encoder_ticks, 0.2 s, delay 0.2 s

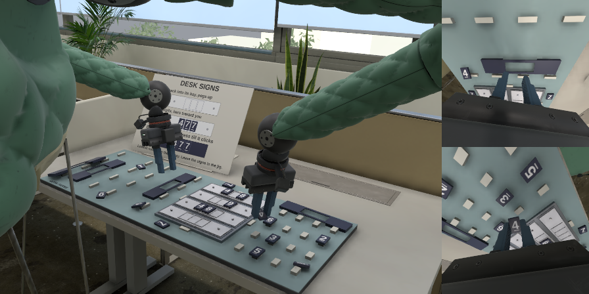R joints 61 87 -106 128 52 -47 26, 437 -461 77, 15 11 -98, -49 87 2, 21. L joints 75 11 -108 87 89 -60 -59, 665 -187 77, -18 -19 -97, 72 -69 0, 30. Torso joints 818. Camera -483 -435 560, 94 8 -34, 9 -100 3
2736,3036,840,3507,2638,1517,2340,21,2906,2170,818,3038,3062,1363,1381,30,818

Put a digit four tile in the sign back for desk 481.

2822,2940,778,3503,2723,1436,1877,15,2948,2191,783,2980,3030,1323,1223,30,818
